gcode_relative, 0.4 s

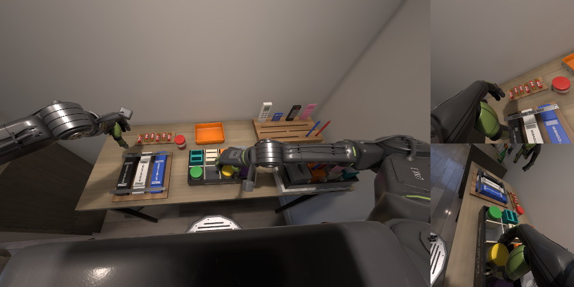R 330 -68 77, 2 0 -100, 51 86 1, 45, tips 16 15 125, 24 74 126, 7 75 126, -10 42 56, -22 41 51. L 427 305 202, 1 0 -100, -96 -26 -1, 63, tips 15 -8 124, 24 -86 126, 7 -86 125, -10 -40 66, -22 -39 60. Base. Head -3 56. Camera 94 -3 621, 56 -3 -83, -6 -100 0

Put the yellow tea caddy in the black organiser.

T1 G91 G1 X-0.3 Y-0.5 Z11.5 A0.0 B0.0 C0.0 S58.4
T1 M100 (thumb) -0.2 -5.5 0.1
T1 M100 (index) 0.3 9.6 0.3
T1 M100 (middle) 0.0 9.7 0.3
T1 M100 (ring) 0.1 -0.4 3.6
T1 M100 (little) 0.4 -1.2 4.6
T2 G91 G1 X0.0 Y0.0 Z0.0 A0.0 B0.0 C0.0 S63.1
